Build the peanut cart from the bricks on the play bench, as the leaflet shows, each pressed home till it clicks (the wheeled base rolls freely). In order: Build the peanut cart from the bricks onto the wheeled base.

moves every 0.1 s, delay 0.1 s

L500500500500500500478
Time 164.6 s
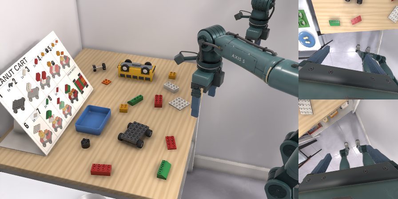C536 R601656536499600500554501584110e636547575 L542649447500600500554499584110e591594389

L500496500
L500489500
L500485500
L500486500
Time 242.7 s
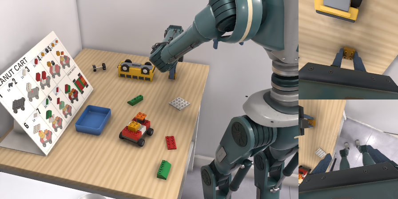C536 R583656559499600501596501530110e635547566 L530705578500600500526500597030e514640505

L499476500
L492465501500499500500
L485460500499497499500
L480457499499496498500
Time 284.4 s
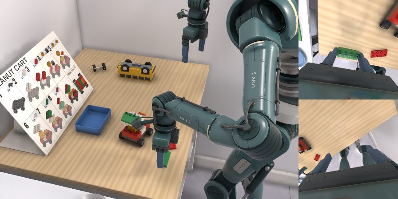C536 R544656537499600500562501578110e583547572 L512691436500600499523500597063e558618380

L491465519500481498500
L490470519500481499500
L489475520500481499500
L489479520500481500500e474503511
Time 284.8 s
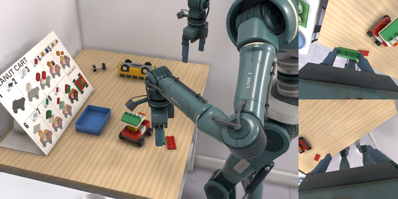C536 R544656537499600500562501578110e583547572 L509676444503600500496500600063e551621383

L488483520500481500500
L487487521500481501500e472496511
L486490521500481501500e471490510
L486492521501481501500e474493512
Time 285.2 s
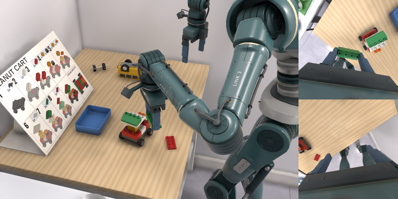C536 R544656537499600500562501578110e583547572 L504668452503600500469501595063e539621388

L486493522501481501500e474493513
L487494522500481501500e476498516
L487494521500481501500e480503518
L488495522500481501500e481505519
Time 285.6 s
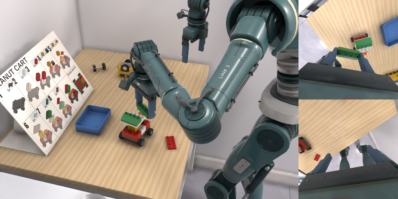C536 R544656537499600500562501578110e583547572 L498665461501600500444501583063e528619393

L488497522500481501500e483505520
L489499521500481501500e484504520
L489503520500482501500e488509520
L490508519500483500500e491510519
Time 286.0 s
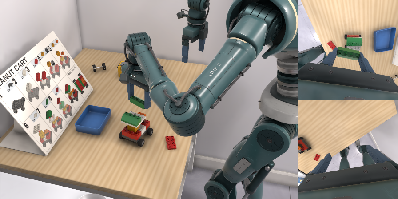C536 R544656537499600500562501578110e583547572 L493664471500600500423500564063e521621402

L494516513500489500500e495505511
L497521505e500502502
L500520501e503503499
L500515500
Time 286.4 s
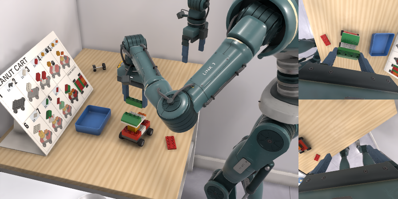C536 R544656537499600500562501578110e583547572 L490670476500600499413500550063e518624407

L500508500
L500503500
hold
hold
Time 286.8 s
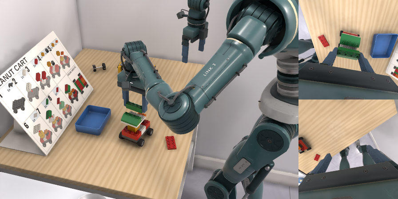C536 R544656537499600500562501578110e583547572 L490674476500600500413500550063e519624407

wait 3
L500507499500499500500
L499514499
L499516499
L499512499
